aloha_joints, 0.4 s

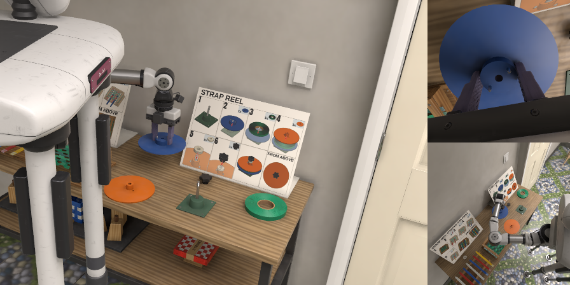R joints -24 94 89 109 87 89 115, 653 -242 126, 1 -1 -100, -34 -94 1, 49. Torso joints 644. Base. Camera -842 -458 872, 90 2 -44, 7 -99 9
[-0.423, 1.633, 1.552, 1.900, 1.515, 1.559, 2.008, 0.45, 0.644, 0.000, 0.000, 0.000]

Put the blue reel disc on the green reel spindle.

[-0.260, 1.646, 1.551, 2.012, 1.501, 1.548, 1.734, 0.35, 0.645, 0.000, 0.000, 0.000]
